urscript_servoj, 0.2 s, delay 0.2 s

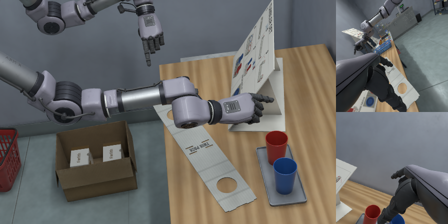R joints 32 -2 60 30 -24 -12, 748 -190 259, 51 34 -79, 85 -8 52, 72, tips 15 -12 123, 26 105 125, 5 44 74, -11 40 66, -27 38 60. L joints 15 14 95 60 -99 -70, 467 222 217, 0 -14 -99, -12 98 -14, 72, tips 15 12 123, 26 -105 125, 5 -44 74, -11 -40 66, -27 -38 60. Torso joints 677. Base. Camera 537 -1281 1253, -2 75 -66, 99 -8 -12
servoj([0.5637, -0.0269, 1.0459, 0.5162, -0.4271, -0.2138]) # right
rq_move(64) # right
set_thumb([0.015, -0.012, 0.123]) # right
set_index([0.026, 0.105, 0.125]) # right
set_middle([0.005, 0.044, 0.074]) # right
set_ring([-0.011, 0.040, 0.066]) # right
set_little([-0.027, 0.038, 0.060]) # right
servoj([0.2545, 0.2526, 1.6495, 1.0495, -1.7210, -1.2238]) # left
rq_move(65) # left
set_thumb([0.015, 0.012, 0.123]) # left
set_index([0.026, -0.105, 0.125]) # left
set_middle([0.005, -0.044, 0.074]) # left
set_ring([-0.011, -0.040, 0.066]) # left
set_little([-0.027, -0.038, 0.060]) # left
set_torso([0.677])
set_base([0.000, 0.000, 0.0000])

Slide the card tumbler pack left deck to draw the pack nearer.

servoj([0.6561, -0.0589, 0.9287, 0.1787, -0.7860, -0.1685]) # right
rq_move(65) # right
set_index([0.026, 0.104, 0.124]) # right
servoj([0.2546, 0.2532, 1.6491, 1.0508, -1.7211, -1.2235]) # left
set_index([0.026, -0.104, 0.124]) # left
